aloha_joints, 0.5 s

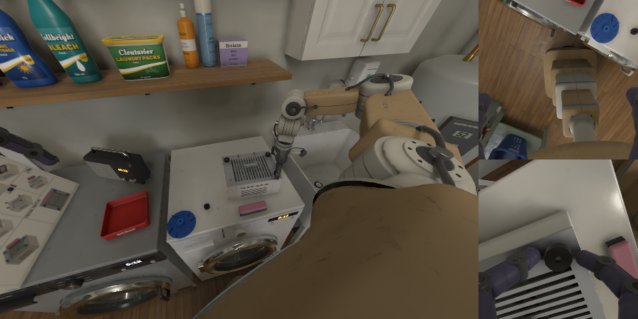R joints 99 80 -114 107 -75 -3 -6, 281 -500 127, 0 0 -100, -53 85 0, 34, tips 0 -26 146, 0 25 146. L joints 156 -10 -147 73 -32 79 -87, 398 95 486, 0 0 -100, 0 -100 0, 126, tips 0 75 146, 0 -74 147. Torso joints 625. Base. Head -45 44. Camera 73 -61 649, 51 -51 -70, -71 -71 0
[2.719, -0.174, -2.560, 1.279, -0.551, 1.387, -1.517, 1.00, 0.000, 0.075, 0.146, 0.000, -0.074, 0.147, 1.729, 1.400, -1.996, 1.873, -1.301, -0.060, -0.097, 0.27, 0.000, -0.026, 0.146, 0.000, 0.025, 0.146, 0.625, 0.000, 0.000, 0.000, -0.784, 0.769]

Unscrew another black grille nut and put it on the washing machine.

[2.720, -0.175, -2.561, 1.275, -0.553, 1.391, -1.519, 1.00, 0.000, 0.075, 0.146, 0.000, -0.074, 0.147, 1.733, 1.396, -1.997, 1.872, -1.305, -0.057, 1.098, 0.27, 0.000, -0.026, 0.146, 0.000, 0.025, 0.146, 0.624, 0.000, 0.000, 0.000, -0.783, 0.768]
